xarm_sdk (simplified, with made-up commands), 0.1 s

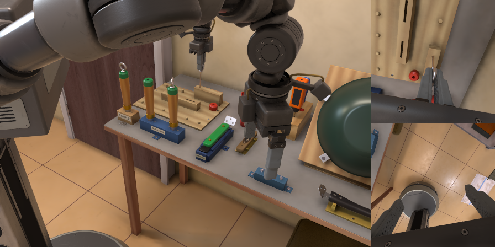R 543 -325 369, 0 0 -100, 0 -100 0, 110. L 591 501 153, 0 0 -100, 67 74 0, 6. Base. Camera 337 -793 771, 12 81 -57, 99 -15 0
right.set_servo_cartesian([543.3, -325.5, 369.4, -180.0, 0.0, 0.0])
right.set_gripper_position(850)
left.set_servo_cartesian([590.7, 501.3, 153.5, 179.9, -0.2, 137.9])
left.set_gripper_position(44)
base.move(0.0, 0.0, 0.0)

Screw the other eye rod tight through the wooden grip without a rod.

right.set_servo_cartesian([543.4, -325.5, 369.2, -180.0, -0.1, 0.0])
left.set_servo_cartesian([590.9, 501.4, 161.2, 179.9, -0.1, 137.9])
left.set_gripper_position(0)
base.move(-0.3, 0.0, 0.0)
